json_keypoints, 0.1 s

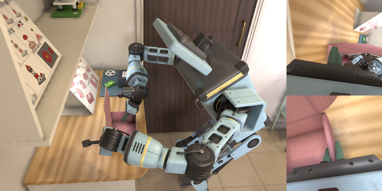R 523 -108 23, 49 -8 -87, -16 -99 0, 10. L 643 174 151, 13 -68 -73, -27 -73 63, 0. Base. Camera 631 908 915, -18 -79 -58, -98 22 0
{"right": {"points": [465.1, -98.7, 127.3, 525.8, -93.2, 22.9, 521.1, -122.7, 22.9]}, "left": {"points": [627.4, 255.5, 237.6, 640.6, 167.2, 156.8, 646.0, 181.8, 144.2]}, "base": [0.0, 0.0, 0.000]}

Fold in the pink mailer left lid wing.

{"right": {"points": [464.7, -99.4, 120.6, 526.2, -94.8, 16.6, 521.7, -123.0, 16.6]}, "left": {"points": [633.1, 237.3, 232.2, 643.9, 144.0, 156.8, 649.3, 157.7, 143.3]}, "base": [0.0, 0.1, 0.000]}
